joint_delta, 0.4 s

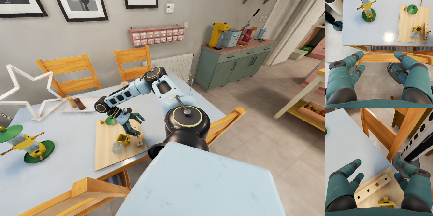R joints 85 62 -110 87 102 -110 -74, 325 -391 163, -72 -11 -68, -16 99 1, 74, tips 19 -45 131, 19 45 131, -19 45 131, -19 -45 131. L joints 91 43 -60 101 90 -93 103, 516 117 437, 32 -32 -89, -71 -71 0, 65, tips 18 41 131, 19 -40 131, -19 -40 131, -19 40 131. Torso joints 747. Base. Head -72 44. Camera 80 -79 681, 22 -68 -70, -95 -31 0

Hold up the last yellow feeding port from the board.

R486550505438661566665499t500500500i500500501m500500500r500500500 L502499501498501498500501t500500500i500500500m500500499r500500499 T498
